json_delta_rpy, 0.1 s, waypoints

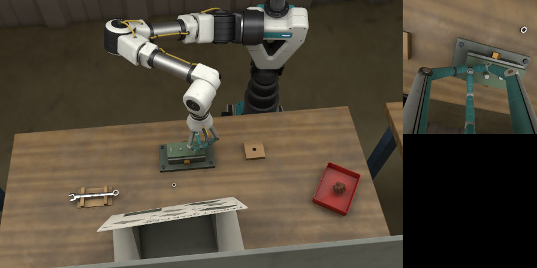R 472 -265 75, -1 0 -100, -14 -99 0, 12, tips 0 -12 199, 11 7 200, -11 7 200. Base. Camera 1268 -207 1423, -53 -4 -85, -4 100 -2

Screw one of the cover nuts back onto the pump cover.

{"arm": {"position": {"x": -0.2, "y": 0.0, "z": 0.6}, "rotation": {"roll": -0.1, "pitch": 0.0, "yaw": -2.5}, "grip": 0.09, "thumb": {"thumb_x": 0.0, "thumb_y": -2.9, "thumb_z": 0.0}, "index": {"index_x": 3.0, "index_y": 1.3, "index_z": 0.0}, "middle": {"middle_x": -3.0, "middle_y": 0.9, "middle_z": 0.1}}, "base": {"forward": -0.3, "left": -0.8, "turn_left": 0.0}}
